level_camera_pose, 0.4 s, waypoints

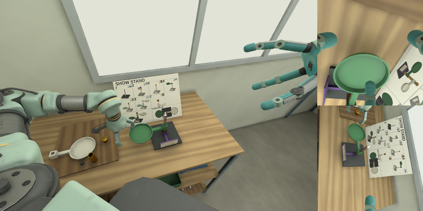R 252 167 282, -80 54 27, 19 -20 96, 142, tips 0 -82 147, 71 41 147, -71 41 147. L -187 533 378, -1 99 12, -90 -7 43, 100, tips 0 62 147, 48 -28 147, -49 -28 147. Base. Head 25 42. Camera 1519, 0 67 74, 100 0 0
R563542320420554527519480596142t500500500i500500500m500500500 L453633344499599512410493543100t500500500i500500500m500500500 B500500500 E500500

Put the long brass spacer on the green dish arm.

R563542321 L426633329500600507439495579069t500487500i484510500m516509500 E501500
